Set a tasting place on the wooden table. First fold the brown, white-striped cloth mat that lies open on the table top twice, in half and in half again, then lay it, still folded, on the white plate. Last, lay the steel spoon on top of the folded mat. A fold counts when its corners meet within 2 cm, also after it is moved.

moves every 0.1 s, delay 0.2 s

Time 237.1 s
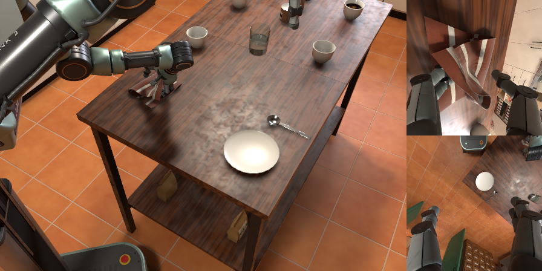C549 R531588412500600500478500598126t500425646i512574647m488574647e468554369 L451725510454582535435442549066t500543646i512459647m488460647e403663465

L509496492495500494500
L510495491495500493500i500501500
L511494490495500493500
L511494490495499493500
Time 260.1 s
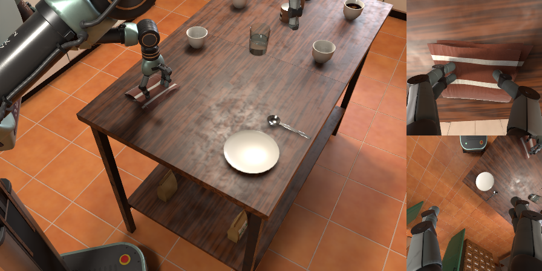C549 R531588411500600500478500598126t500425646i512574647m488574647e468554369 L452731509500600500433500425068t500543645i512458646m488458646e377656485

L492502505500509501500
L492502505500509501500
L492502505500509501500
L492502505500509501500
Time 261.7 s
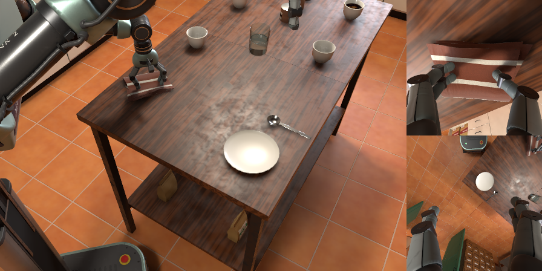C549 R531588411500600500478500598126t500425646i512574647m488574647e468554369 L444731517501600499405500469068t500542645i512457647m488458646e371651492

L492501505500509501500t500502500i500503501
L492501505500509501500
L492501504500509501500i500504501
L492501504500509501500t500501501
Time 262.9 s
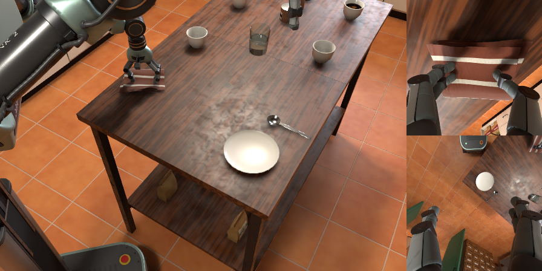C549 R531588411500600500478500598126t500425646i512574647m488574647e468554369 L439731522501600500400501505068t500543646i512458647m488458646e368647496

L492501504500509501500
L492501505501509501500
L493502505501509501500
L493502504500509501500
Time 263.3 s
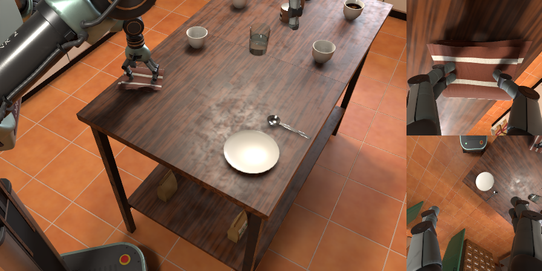C549 R531588411500600500478500598126t500425646i512574647m488574647e468554369 L437730524501600499401501517068t500543646i512458646m488458646e367645497

L492502504500509501500t500500501i500505501
L492502504501509501500t500500501
L492502505501509501500t500500501
L492502505500509501500t500500499
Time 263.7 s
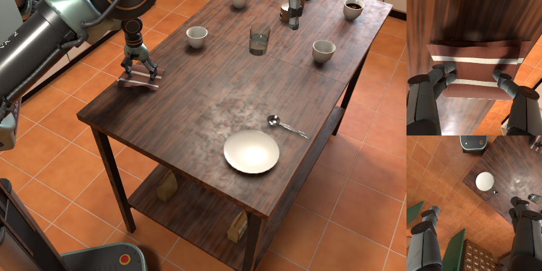C549 R531588411500600500478500598126t500425646i512574647m488574647e468554369 L435730526501600500404501529068t500543646i512458647m488458646e366644498

L492502505500509501500t500501499i500505500
L492502505500509501500
L492502505501509501500
L492502504501509501500
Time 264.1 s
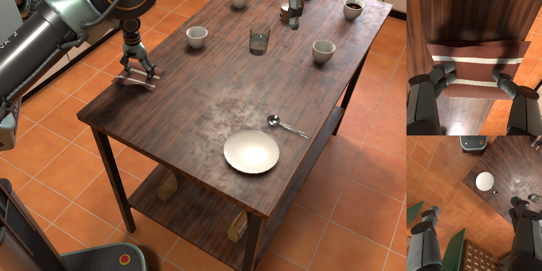C549 R531588411500600500478500598126t500425646i512574647m488574647e468554369 L434730528501600499409501541067t500543645i512458647m488458646e365642500

L493502503501508501500
L493502503501507501500
L494502502501505501500
hold
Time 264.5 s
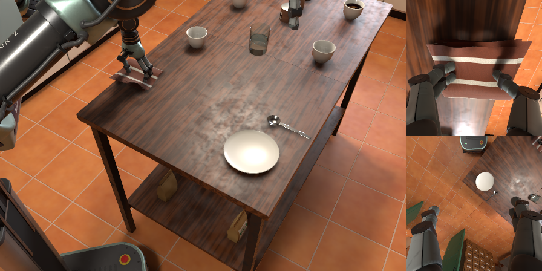C549 R531588411500600500478500598126t500425646i512574647m488574647e468554369 L432730530501600500414501551068t500543645i512458647m488458646e364641501

hold
L497502500500500501500
hold
Li500504500
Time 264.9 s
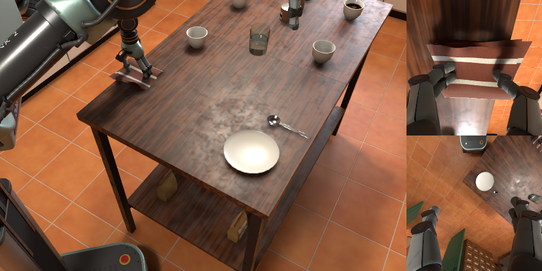C549 R531588411500600500478500598126t500425646i512574647m488574647e468554369 L431730531501600500416501554068t500543645i512458647m488458646e364641501

hold
L497501499t500505500i500499500m500496500
L497497499t500514500i500491500m500489500
L496493500t500516500i500489500
L491490503502500502500t500514500i500488500
L485489507502500503500t500504500i500493500
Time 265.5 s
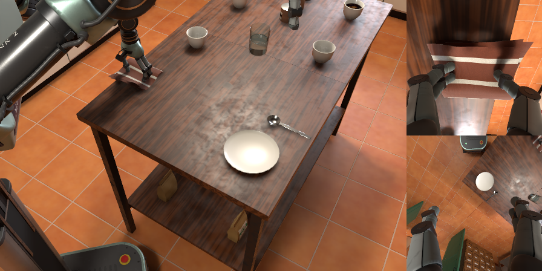C549 R531588411500600500478500598126t500425646i512574647m488574647e468554369 L431730531500600499416500554074t500547645i512457647m488455647e364640501

L478493511t500498500i500498500
L475498514500500500500t500495500
L479502511497500495500
L488505506494500490500
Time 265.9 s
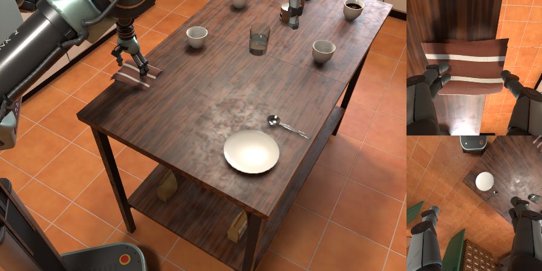C549 R531588412500600500478500598126t500425646i512574647m488574647e468554369 L426727534497600501416497554094t500558645i512446647m488448646e361635505

L492506503492500487500
L494505502492500487500
L494505502492500487500
L494505502493500487500
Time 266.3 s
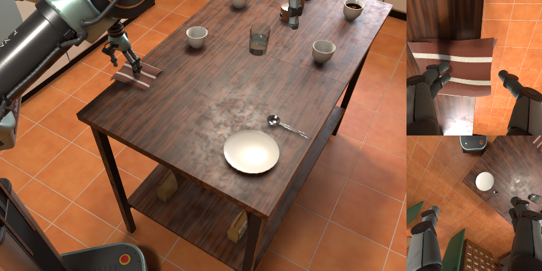C549 R531588412500600500478500598126t500425646i512574647m488574647e468554369 L420730538511599492416514553090t500554645i512446647m488447646e356626509

L494506502493500487500
L495506502492500487500
L496506501492500487500
L496506500492500487500
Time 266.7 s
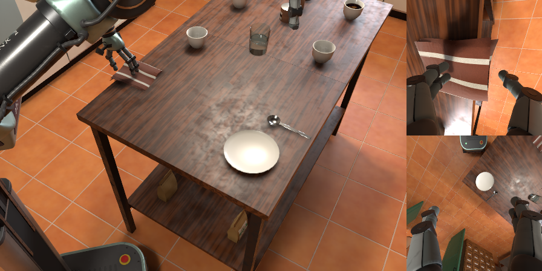C549 R531588412500600500478500598126t500425646i512574647m488574647e469554369 L418732539526595483420531551090t500554645i512446647m488447646e355627508

L496506501492500487500
L498505500493500488500
L505503494495501491500
L513501489497501495500
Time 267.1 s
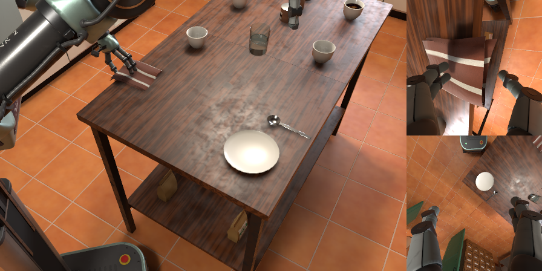C549 R531588412500600500478500598126t500425646i512574647m488574647e469554369 L417735540544586472427552545090t500554645i512446647m488447646e358634504

L518500487499500498500
L517499488
L510498491
hold
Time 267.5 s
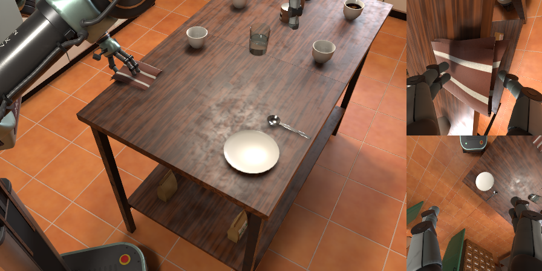C549 R531588412500600500478500598126t500425646i512574647m488574647e468554369 L423736536551580468433560543090t500554645i512446647m488447646e362639502

hold
hold
hold
hold
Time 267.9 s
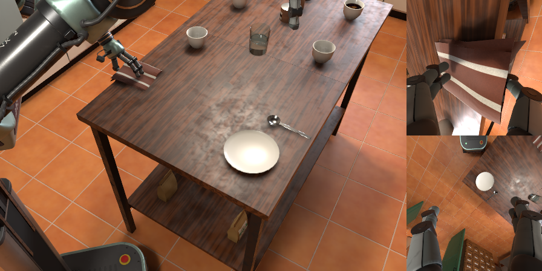C549 R531588411500600500478500598126t500425646i512574647m488574647e468554369 L425736535551580468433560543090t500554645i512446647m488447646e361639502

hold
L498497499t500496500i500505500m500505500
L497495500
L497492501i500505500m500505500
L497488501t500497500i500505500m500505500
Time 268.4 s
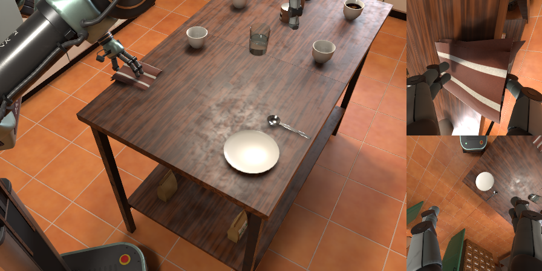C549 R531588412500600500478500598126t500425646i512574647m488574647e468554369 L424736535551580468433560543085t500552645i512450647m488450646e361638502

L497486500i500505500m500505500
L497485500t500497500i500505500m500505500
L497485500t500497500i500505500m500505500
L497487499t500496500i500505500m500505500
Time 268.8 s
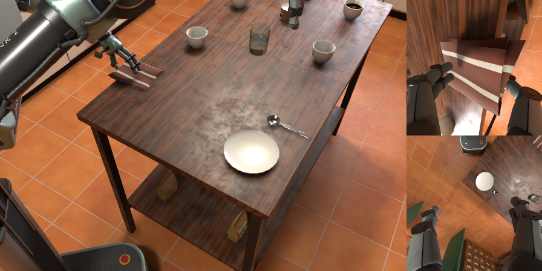C549 R531588412500600500478500598126t500425646i512574647m488574647e468554369 L423731536551580468433560543077t500549645i512455647m488456646e357633505

L498490499i500505500m500505500
L498494500t500496500i500505500m500505500
L497497500t500496500i500505500m500505500
L497499500t500495500i500505500m500505500
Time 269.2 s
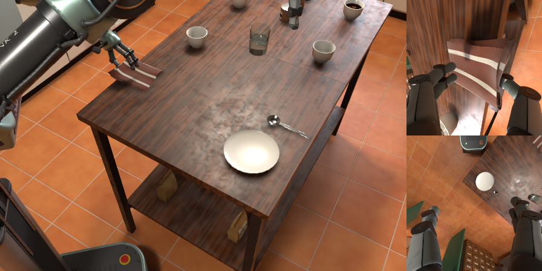C549 R531588412500600500478500598126t500425646i512574647m488574647e469554369 L423727536551580468433560543069t500546645i512460647m488460646e355629507

L497500500t500495500i500505500m500505500
L497501500t500495500i500505500m500505500
L497501500t500495500i500505500m500505500
L497500500t500495500i500505500m500505500
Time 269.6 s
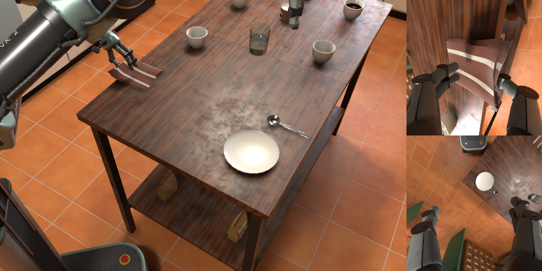C549 R531588412500600500478500598126t500425646i512574647m488574647e469554369 L422728537551580468433560543057t500540645i512466647m488466646e355629506

L496500500t500495500i500505500m500505500
L496501500t500495500i500505500m500505500
L497501500t500495500i500505500m500505500
L497500500t500495500i500505500m500505500
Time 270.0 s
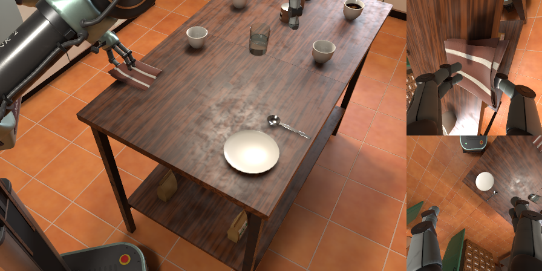C549 R531588412500600500478500598126t500425646i512574647m488574647e469554369 L421728537551580468433560543047t500535645i512470647m488471647e356630506

L497500500t500495500i500505500m500505500
L497501500t500495500i500505500m500505500
L497500500t500495500i500505500m500505500
L497500500t500495500i500505500m500505500
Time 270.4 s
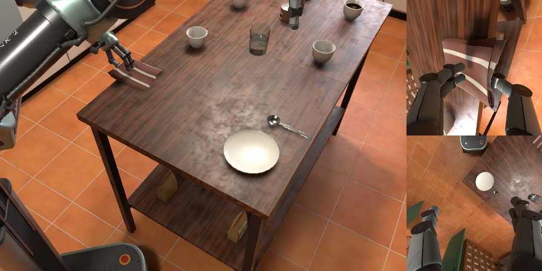C549 R531588412500600500478500598126t500425646i512574647m488574647e469554369 L420729538551580468433560543036t500529645i512476647m488477646e356631506

L496500500t500495500i500505500m500505500
L497501500t500495500i500505500m500505500
L497501500t500495500i500505500m500505500
L497501500t500495500i500505500m500505500
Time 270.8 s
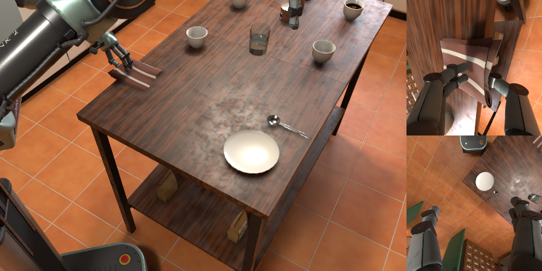C549 R531588412500600500478500598126t500425646i512574647m488574647e469554369 L419730538551580468433560543024t500523645i512482647m488482647e357632505

L497500500t500495500i500505500m500505500
L497500500t500495500i500505500m500505500
L497500500t500495500i500505500m500505500
L497500500t500495500i500506500m500505500
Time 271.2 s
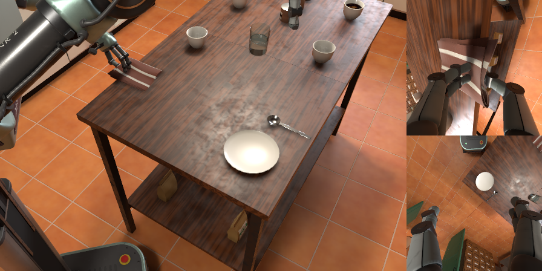C549 R531588412500600500478500598126t500425646i512574647m488574647e469554369 L418731539551580468433560543013t500518645i512487647m488488647e357633505

Lt500495500i500506500m500506500
Lt500494499i500507499m500506499
L502493497500500501500t500498499i500508499m500508499
L506487495500500503500t500496498i500505498m500504498
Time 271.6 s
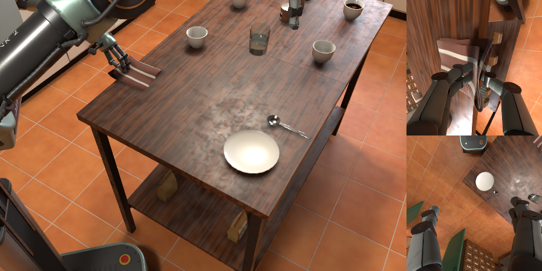C549 R531588411500600500478500598126t500425646i512574647m488574647e469554369 L417731539551580468433560543008t500515647i512490648m488490648e358633505

L509481493501500504500t500490496i500509496m500508496
L512477491500500504500t500483493i500512494m500511494
L513474489498500505500t500481492i500514493m500514494
L514473490497501505500
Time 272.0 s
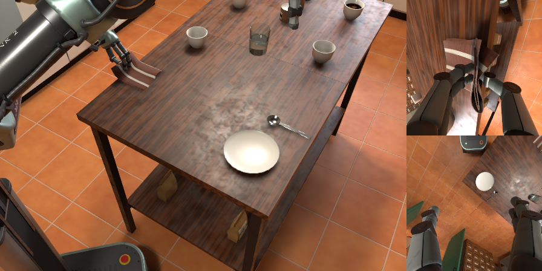C549 R531588412500600500478500598126t500425646i512574647m488574647e469554369 L420726538548582468430557543003t500513645i512493647m488493647e355628507

L512475491501501504500
L510479493505500503500m500514493
L506485494507500502500
L503491495507500501500
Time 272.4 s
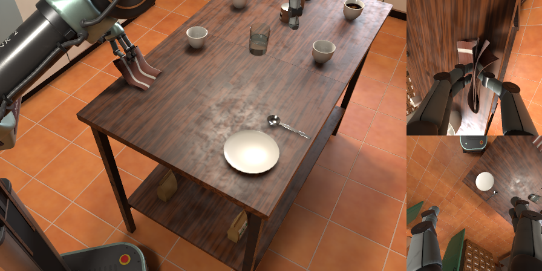C549 R531588412500600500478500598126t500425646i512574647m488574647e469554369 L426717534542585468427553543002t500512645i512493647m488493647e356616514

L500495496
L499497497
hold
hold
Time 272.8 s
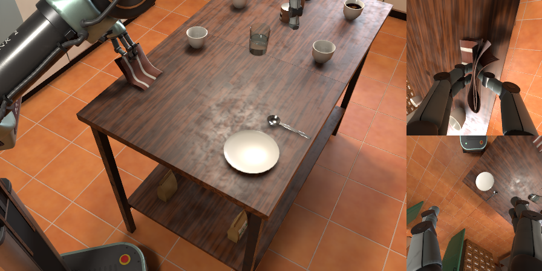C549 R531588412500600500478500598126t500425646i512574647m488574647e468554369 L428714533540588474426548547002t500512645i512493647m488493647e361602519

hold
hold
hold
hold
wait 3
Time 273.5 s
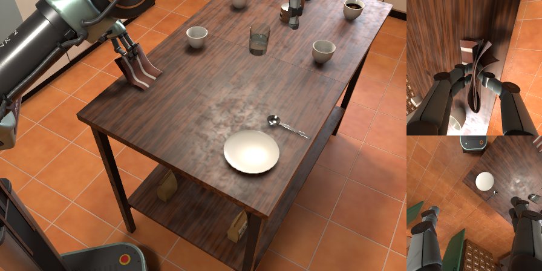C549 R531588412500600500478500598126t500425646i512574647m488574647e468554369 L428714533540588474426548547002t500512645i512493647m488493647e361602519

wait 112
L502494499497500501500
L504492500494500503500
L505491501492500505500
L506491502492501506500
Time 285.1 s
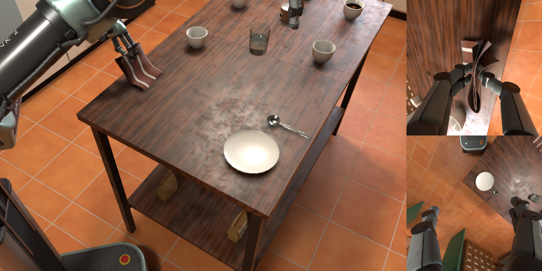C549 R531588412500600500478500598126t500425646i512574647m488574647e468554369 L429713533539587470425549545002t500512645i512493647m488493647e360605518

L507491502492501506500
L508491501491501506500
L508491500490501506500
L509490500490501506500
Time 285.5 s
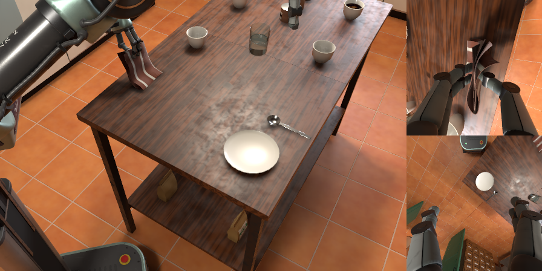C549 R531588412500600500478500598126t500425646i512574647m488574647e468554369 L431710534532586461422547541002t500512645i512493647m488493647e360615515

L509489500490501506500
L511488499490502506500
L514485498491503506500
L518482495493503505500
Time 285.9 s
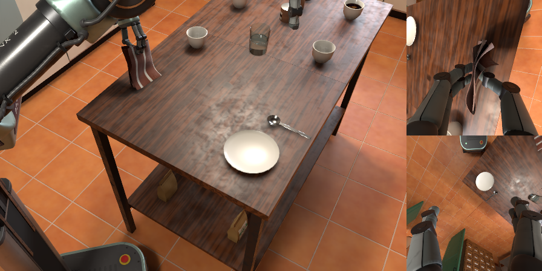C549 R531588412500600500478500598126t500425646i512574647m488574647e468554369 L436706535523581446418546534002t500512645i512493647m488493647e372629511

L525479490497504504500
L532478484500504502500
L536481477501503499500
L537485472500501496500
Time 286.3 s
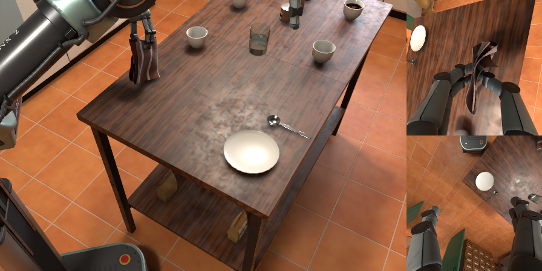C549 R531588412500600500478500598126t500425646i512574647m488574647e468554369 L446699532515579440417543536002t500512645i512493647m488493647e384632510

L537489469500501495500
L537490468500501494500
L535492466500501494500
L533495464500500495500
